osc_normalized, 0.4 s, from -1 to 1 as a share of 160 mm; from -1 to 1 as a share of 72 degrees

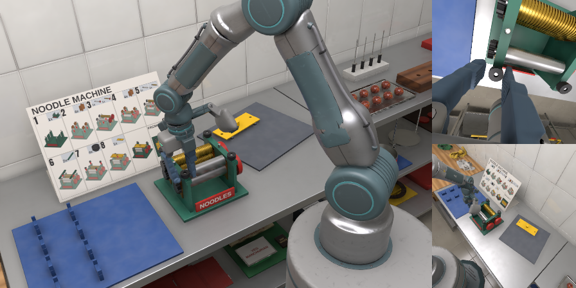R 480 109 144, -2 -8 -100, -23 -97 8, 34. Base. Camera -326 705 928, 62 -54 -57, -68 -73 -5

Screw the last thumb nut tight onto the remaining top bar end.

[0.007, 0.012, 0.004, -0.001, -0.002, 0.055, 0.98, 0.000, 0.000, 0.000]
